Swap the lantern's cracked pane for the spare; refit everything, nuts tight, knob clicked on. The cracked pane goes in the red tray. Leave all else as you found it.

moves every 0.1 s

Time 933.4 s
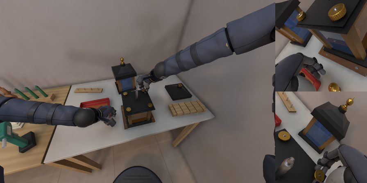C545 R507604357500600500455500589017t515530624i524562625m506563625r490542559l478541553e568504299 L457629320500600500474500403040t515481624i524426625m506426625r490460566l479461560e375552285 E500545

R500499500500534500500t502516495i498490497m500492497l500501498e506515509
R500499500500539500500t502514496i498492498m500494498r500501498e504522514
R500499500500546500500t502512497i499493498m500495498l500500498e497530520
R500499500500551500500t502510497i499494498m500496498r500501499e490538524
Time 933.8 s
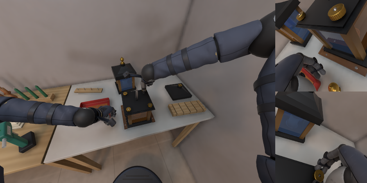C545 R507603357499600500515500599018t515530624i524562626m506563625r490543557l478542551e569513304 L456629320500600500474500403040t515481624i524426625m506426625r490460566l479461560e375552285 E500545

R500500500500553500500t501508498i499495498m500497499e481539523
R501500500499553500500t501507499i499496499
R501499500499553499500t501507499i499497499l500500501
R500499499499553499500t502509498i499496499
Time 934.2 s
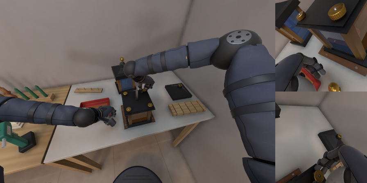C545 R507603357499600500580500560019t515529625i524562625m506563625r490543556l478541551e558525312 L457629320500600500474500403040t515481624i524426625m506426625r490460566l479461560e375552285 E500545

R500500499500553499500t502508498i499497499m500498499
R500500500500553500500t501505498i499497499m500498499r500499501l501500501
R500499500500552500500t501504499m500499499r500499502l501499502e477536508
R500499499499552500500r500499503
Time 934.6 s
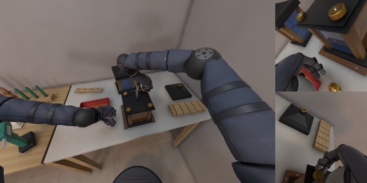C545 R507603357499600500599501487020t515529624i524563625m506564625r490542558l479541553e545537315 L457629320500600500474500403040t515481624i524426625m506426625r490460566l479461560e375552285 E500545

R501501499499553500500t502507499i499495499m500495499e475520501
R500500499500541499500t500504499i500498499m500498499r499500500e478505497 L500500499
R500499499501520499500t500501499i500501500m500501500r500500498l500501499
R500500500500505500500t499499500i500502500m500503500
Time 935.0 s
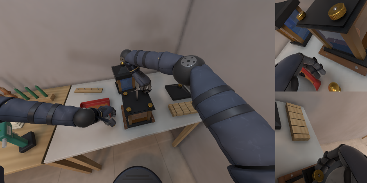C545 R507604357500600500582500443021t516528624i524564625m506564625r490542558l478541553e538542315 L457629320500600500474500403040t515481624i524426625m506426625r490460566l479461560e375552285 E500545

R501500500t500497500i500503500m500504500
Rt500496500i500504500m500505500
Ri500504500
R500500500i500504500r500500502l500499501
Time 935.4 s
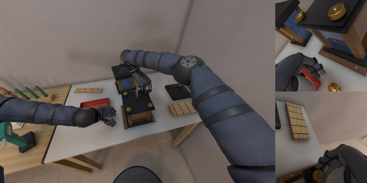C545 R507604357500600500582500443029t515525624i524568625m506569625r490542557l478541552e537542315 L457629320500600500474500403040t515481624i524426625m506426625r490460566l479461560e375552285 E500545

Ri500502500l500498504
R501500500500489500500r500499506l500500503
R501501500500468500500l500500503e517500503
R500500500501452500500r500499505l500500503e529498503
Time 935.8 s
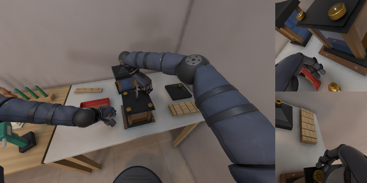C545 R507604357500600500595500470031t515524624i524570625m506570625r490541563l478540556e541542315 L457629320500600500474500403040t515481624i524426625m506426625r490460566l479461560e375552285 E500545

R500499500501448501500r500499503l500500502e529486501
R500498500500448500500r500500502l500500502
R500499499500448500500r500500501l501499502e530478496
R500500499500447500500
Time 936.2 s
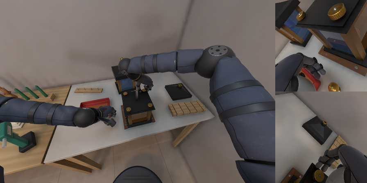C545 R507604358500600500593500537031t515524624i524570625m506570625r490540566l478540559e553535315 L457629320500600500474500403040t515481624i524426625m506426625r490460566l479461560e375552285 E500545

R501500499500447500500
R501500499500448500500
R501500500500448500500
R500500500500448500500
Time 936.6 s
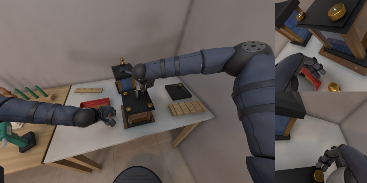C545 R507604357500600500531500595031t515524624i524570625m506570625r490540566l479539560e571531312 L456629320500600500474500403040t515481624i524426625m506426625r490460566l479461560e375552285 E500545

R500500500500447501500e547504486
R500500500500449501500
R501500500500452501500
R501500500500455501500e527507489
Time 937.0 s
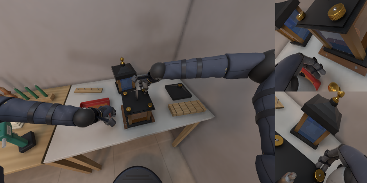C545 R507603357501600500459500591031t515524624i524570625m506570625r490540566l479539560e588534307 L456629320500600500474500403040t515481624i524426625m506426625r490460566l479461560e375552285 E500545

R501500501500460501500
R500499502500464501500
R500500501500465501500
R500500501500466501500e505518501
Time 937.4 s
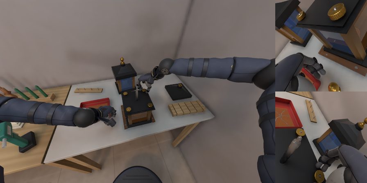C545 R507603357500600500418500557031t515524624i524570625m506570625r490540566l479539560e594538304 L457629320500600500474500403040t515481624i524426625m506426625r490460566l479461560e375552285 E500545

R501501501500466500500
R500500501500464500500
R500500500500459500500
R500500500500454500500e475522515
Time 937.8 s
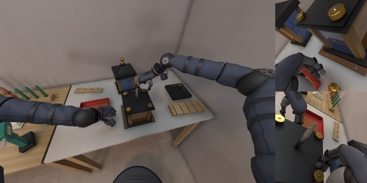C545 R507603357500600500400500505031t515524624i524570625m506570625r490540566l479539560e592549307 L456629320500600500474500403040t515481624i524426625m506426625r490460566l479461560e375552285 E500545

R500501500500450500500
R499500500500448500500
R499501500500447500500e447506518
R499500500501447500500
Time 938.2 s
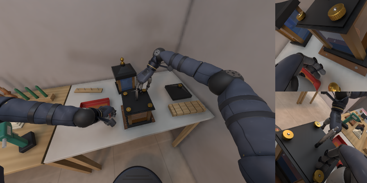C545 R507604357499600500424499435031t515524624i524570625m506570625r490540566l479539560e574555314 L456629320500600500474500403040t515481624i524426625m506426625r490460566l479461560e375552285 E500545

R500500500501447499500
R500500500501448498500t500503500i500497500m500497500
R500500500501456498500t500504500i500495500m500495500
R500500500501466498500i500495500
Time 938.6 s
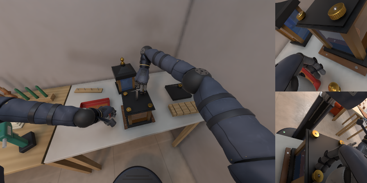C545 R507604357498600499483499401025t516526624i524566625m506566625r490540566l479539560e551555317 L457630320500600500474500403040t515481624i524426625m506426625r490460566l479461560e375552285 E500545

R501500500501471498500t500504500i500496500m500496500e467482496
R501499500501474499500t500505499i499498499m500498499e469472495
R501498501501484499500t501521494i498491497m499492497r500500498l500500498
Rt503533486i498485494m499486493r500500497
